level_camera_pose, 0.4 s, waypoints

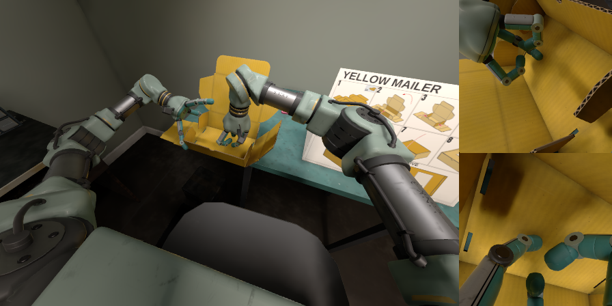R 16 423 414, -8 100 4, -91 -9 41, 10, tips 0 0 146, 16 9 108, -16 9 108. L -89 366 457, 84 43 -33, -52 46 -72, 142, tips 0 109 127, 96 -55 129, -99 -54 127. Base. Head 17 49. Camera 439, 0 75 66, 100 0 0
R504606353492600504409491541010t500500500i500500500m500500500 L478592364584543467448546428142t500500500i500500500m500500500 B500500500 E500500

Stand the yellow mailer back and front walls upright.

R504609353492600503409492541022t500481509 L479589364585541465448545427142i499500500m506498503
